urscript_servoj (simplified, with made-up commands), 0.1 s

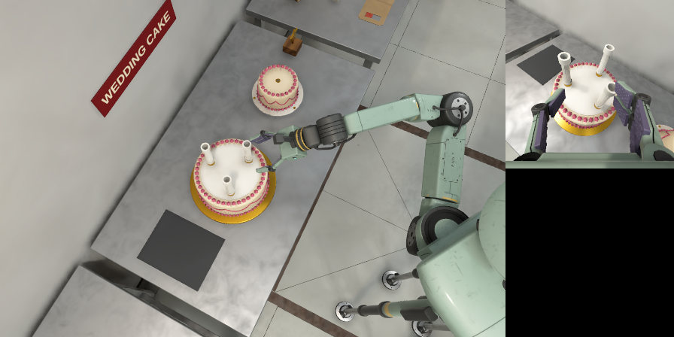R joints 46 105 -68 120 -85 52 14, 683 279 1056, 40 67 -63, 91 -40 14, 81. Torso joints 608. Base. Camera 286 488 2097, 33 -15 -93, -51 -86 -4
servoj([0.8062, 1.8405, -1.1951, 2.0967, -1.4821, 0.9096, 0.2465])
rq_move(82)
set_torso([0.608])
set_base([0.000, 0.000, 0.0000])

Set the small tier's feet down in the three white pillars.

servoj([0.8795, 1.8065, -1.1769, 2.0598, -1.4533, 0.9531, -0.0364])
rq_move(0)
